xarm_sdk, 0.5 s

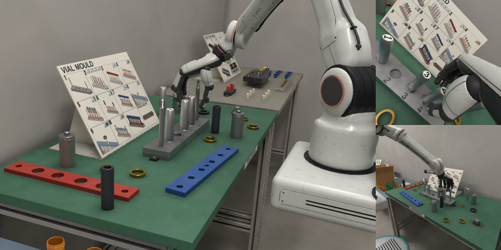R 597 -318 113, 6 -3 -100, 97 24 5, 54, tips 22 29 177, 30 104 178, 5 104 178, -18 105 172, -39 108 155. Base. Camera 31 1015 480, 38 -88 -30, -91 -41 5
arm.set_servo_cartesian([596.7, -318.0, 113.4, 177.2, 2.7, 103.8])
arm.set_gripper_position(335)
arm.move_thumb(21.7, 29.2, 176.5)
arm.move_index(30.0, 104.5, 177.8)
arm.move_middle(5.4, 104.1, 178.3)
arm.move_ring(-17.9, 104.7, 172.4)
arm.move_little(-39.5, 107.6, 155.0)
base.move(0.0, 0.0, 0.0)

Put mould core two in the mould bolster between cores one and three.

arm.set_servo_cartesian([617.3, -323.4, 163.8, 177.4, 2.7, 100.9])
arm.set_gripper_position(338)
arm.move_thumb(21.9, 28.9, 176.7)
arm.move_index(29.3, 104.8, 177.7)
arm.move_middle(5.5, 104.0, 178.3)
arm.move_ring(-17.8, 104.8, 172.4)
arm.move_little(-39.4, 107.7, 155.0)
